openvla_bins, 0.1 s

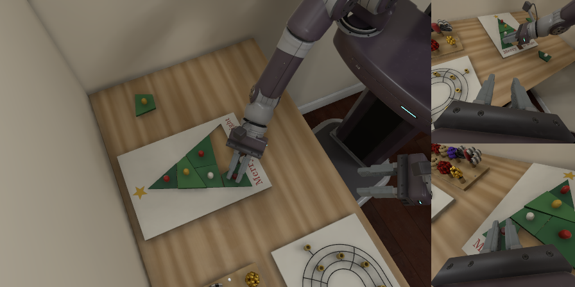R 51 85 899, -32 91 28, -91 -37 17, 15. L 331 86 754, -73 13 67, 22 -89 41, 37. Camera 892, 0 -42 -91

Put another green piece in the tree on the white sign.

128 128 128 128 127 128 99 128 128 128 128 128 128 100
